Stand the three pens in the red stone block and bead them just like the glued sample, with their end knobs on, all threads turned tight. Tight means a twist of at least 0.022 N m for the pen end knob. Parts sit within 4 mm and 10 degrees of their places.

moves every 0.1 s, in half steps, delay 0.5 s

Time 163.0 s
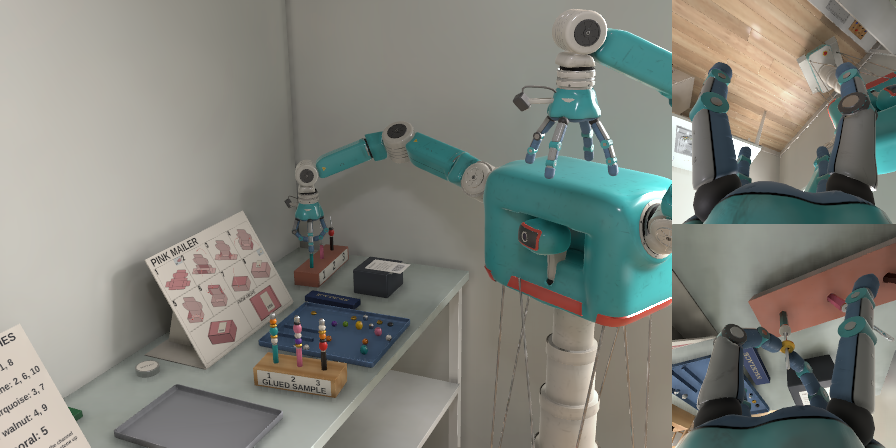C518 R471687790500600500600500505011t500487610i586500616m500512610r412500615e540613786 L594576558499600500424499565126t500573623i573500623m500427623r427500623e657558568

Ri502500498m500499499r499500499
Rt500500499i501500500m500500499r499500500
Rt500498500m500502500
Rt500497500i501500499m500503500r499500499
Rt500495500m500504500
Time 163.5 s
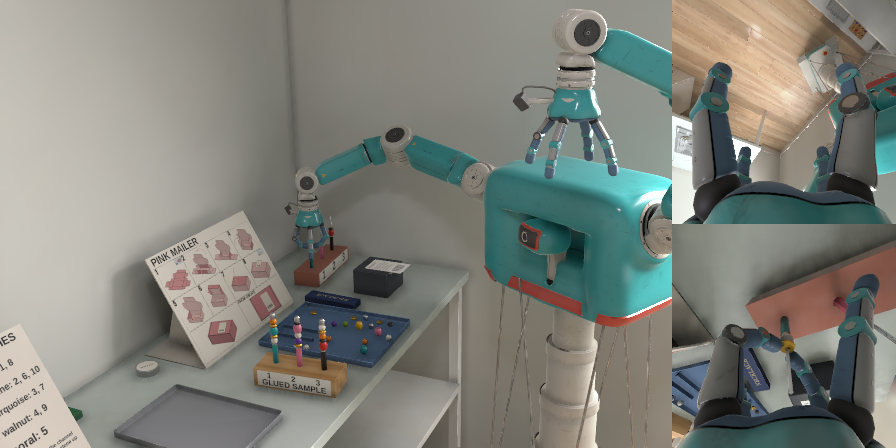C518 R470691789500600500600500505011t500488610i586500616m500512610r412500615e539615786 L594576558499600500424499565126t500573623i573500623m500427623r427500623e657558568

Rt500496500i505500497m500505500r496500497
R502500501t500497501i507500495m500504501r494500496
Ri508500494r494500495
R502496501i506500495r496500496
R500492500r497500497
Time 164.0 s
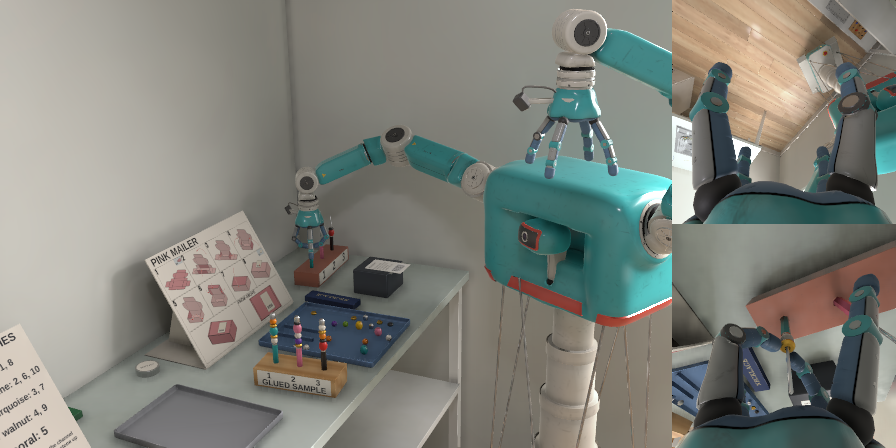C518 R470691789500600500600500505014t500486610i586500617m500513610r412500615e539615786 L594576558499600500424499565126t500573623i573500623m500427623r427500623e657558568

R500476500i502500498
R500448500i502500498
R501422498
R501408496i503500497
R502420482500496500500
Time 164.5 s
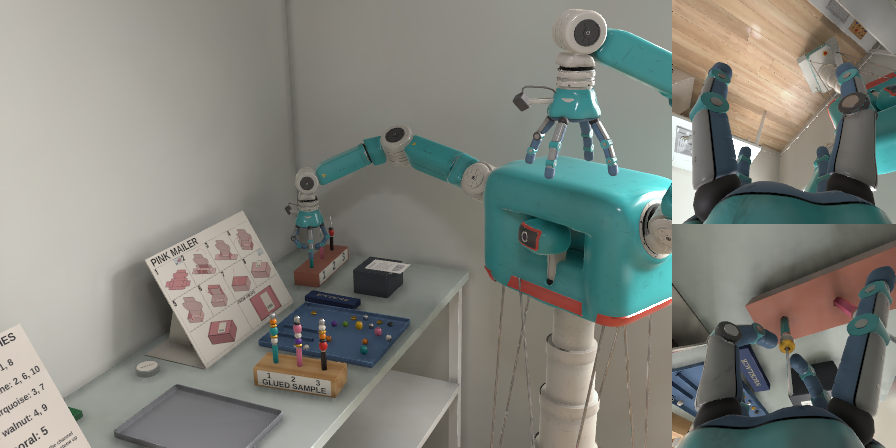C518 R470691789500600500600500505023t500482611i594500611m500518611r407500612e539615786 L594576558499600500424499565126t500573623i573500623m500427623r427500623e657558568

R502450454500492500500
R503478421498488499500
R504492392498482499500
R505500377500478500500
R505504377500476500500e474516483
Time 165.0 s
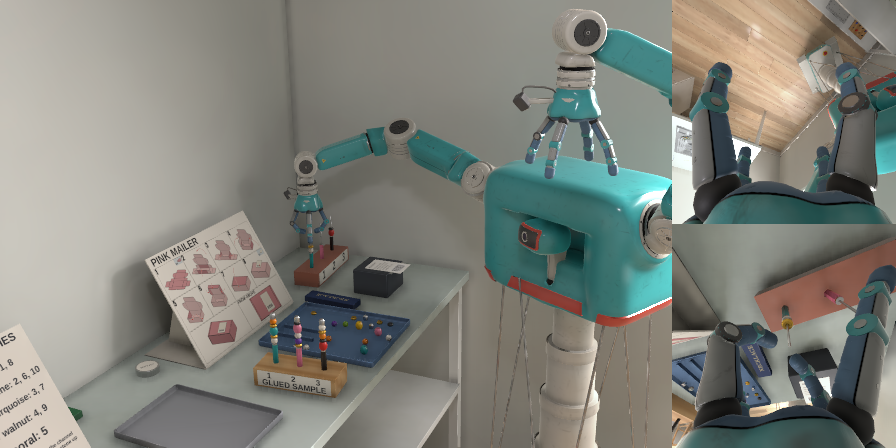C518 R470677789500600500600500505023t500482611i594500610m500518611r408500612e541609786 L594575558499600500424499565126t500573623i573500623m500427623r427500623e657558568

R506524386500478500500
R505556396500482500500
R505586409498486499500
R504604423498488499500
R505608434500490500500
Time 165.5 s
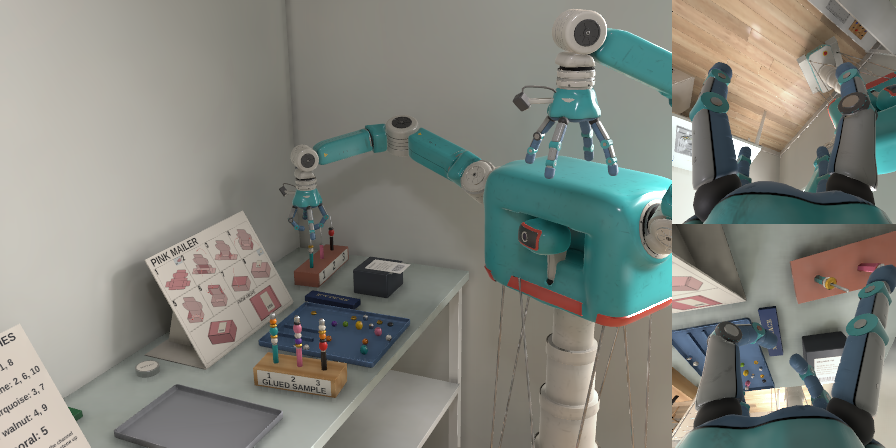C518 R471670766500600500598500518023t500482611i594500610m500518611r408500612e540608785 L594576558499600500424499565126t500573623i573500623m500427623r427500623e657558568

R504604442500492500500
R503586453499494502500
R504558470499496502500
R503530484
R502508494498498499500
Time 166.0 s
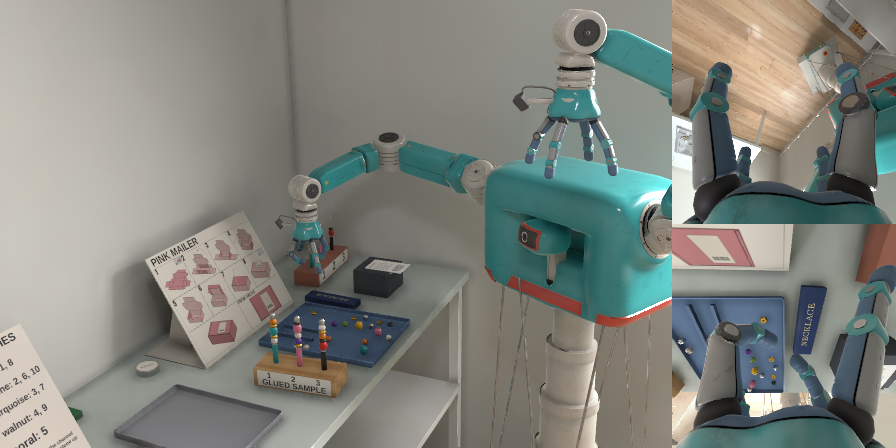C518 R471688739500600500594500534023t500482611i594500610m500518611r408500612e531619778 L594576558499600500424499565126t500573623i573500623m500427623r427500623e657558568

hold
R499496502
hold
hold
hold
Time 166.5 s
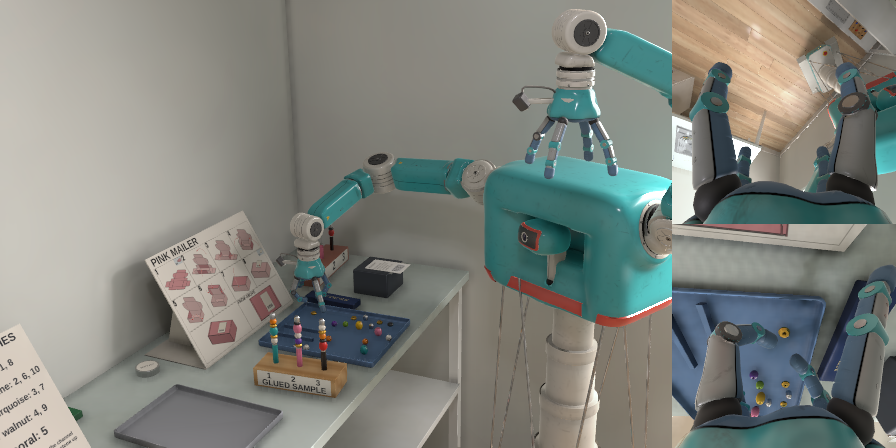C518 R472708728500600500592500539023t500482611i594500610m500518611r408500612e525631772 L594576558499600500424499565126t500573623i573500623m500427623r427500623e657558568

hold
R504510501
R506524502
R506536502
R506542502
R504534501
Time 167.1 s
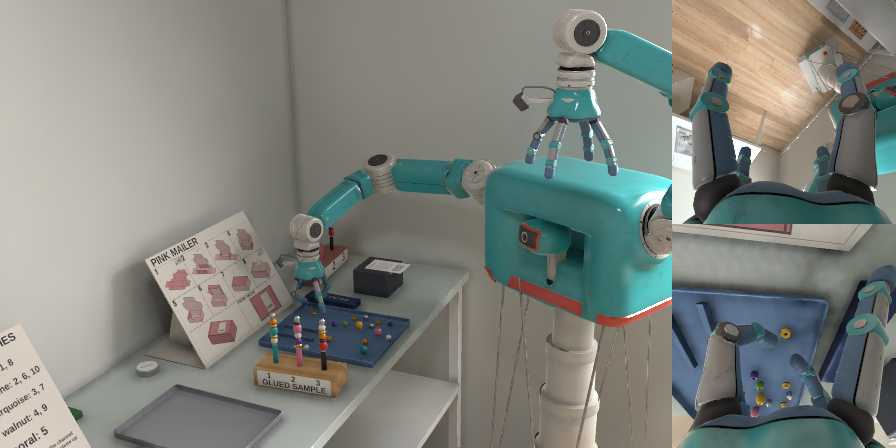C518 R472708728500600499592500539023t500482611i594500610m500518611r408500612e525631772 L594576558499600500424499565126t500573623i573500623m500427623r427500623e657558568

R501520503t500504500i502500498m500496500
R502508501t500505500m500495500
R502502501t500505500m500495500
Rt500504500m500495500
Rt500504500m500495500
